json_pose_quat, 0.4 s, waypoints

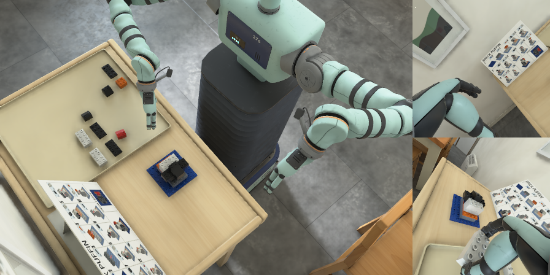R 416 -94 962, 0 0 -100, 65 76 0, 59, tips 13 5 105, 18 78 107, 3 76 105. L 399 395 1288, 0 0 -100, -100 0 0, 81, tips 13 10 103, 18 -89 104, 3 -90 105. Base. Camera 876 514 2324, -36 -28 -89, -72 69 7
{"right": {"position": [0.416, -0.094, 0.962], "rotation": [0.001, 0.349, 0.937, 0.002], "gripper": 0.059, "thumb": [0.013, 0.005, 0.105], "index": [0.018, 0.078, 0.107], "middle": [0.003, 0.076, 0.105]}, "left": {"position": [0.399, 0.395, 1.288], "rotation": [0.001, 0.707, -0.707, 0.001], "gripper": 0.081, "thumb": [0.013, 0.010, 0.103], "index": [0.018, -0.089, 0.104], "middle": [0.003, -0.090, 0.105]}, "base": [0.000, 0.000, 0.000]}

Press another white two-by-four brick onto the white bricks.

{"right": {"position": [0.439, -0.030, 0.982], "rotation": [0.002, 0.546, 0.837, 0.000], "gripper": 0.045, "thumb": [0.013, 0.018, 0.105], "index": [0.018, 0.074, 0.108], "middle": [0.003, 0.066, 0.104]}}
